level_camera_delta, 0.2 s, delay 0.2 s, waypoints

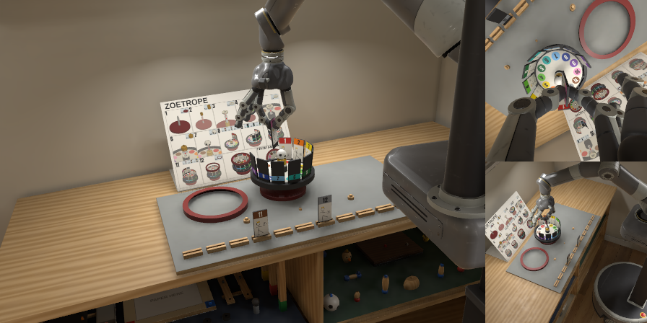R 57 411 1213, -4 100 2, -92 -5 39, 0, tips 0 -11 175, 30 94 176, 0 9 178, -30 95 177. Base. Camera 1414, -3 40 92, 100 7 0

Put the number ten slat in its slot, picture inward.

R454521523501484501500t500520489i500500500m500467480r500500500 B500500500
